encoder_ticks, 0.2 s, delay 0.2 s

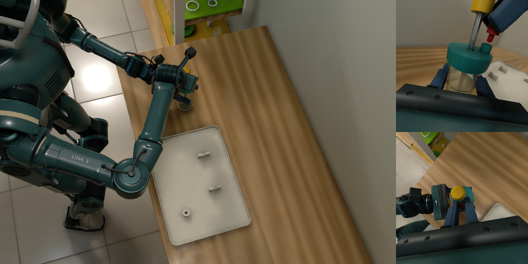R joints 82 22 -85 99 -103 62 11, 474 61 189, 21 48 -85, 92 -39 1, 14. L joints -2 19 -30 107 -18 -12 -146, 499 70 90, 89 -44 -9, -44 -90 0, 53. Torso joints 442. Base. Camera 453 -699 1404, 5 43 -90, 100 -2 4
2976,2294,1076,3172,871,2752,2171,14,2028,2266,1709,3260,1844,1912,385,53,442,0,0,2048

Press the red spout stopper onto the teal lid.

2967,2293,1071,3168,863,2744,2170,0,2029,2266,1709,3258,1844,1912,385,43,442,0,0,2048
